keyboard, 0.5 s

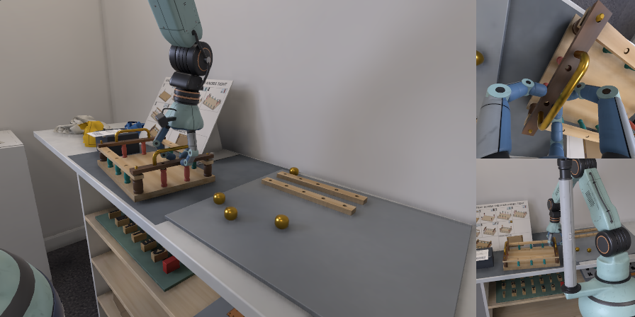R -142 215 649, -14 99 -1, -62 -8 78, 22, tips 0 -23 132, 13 11 130, -14 11 131. Base. Camera 284, 1 30 96, 100 -3 0

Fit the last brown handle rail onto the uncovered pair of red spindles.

> d2 f2 x16 middle 1 1 -1
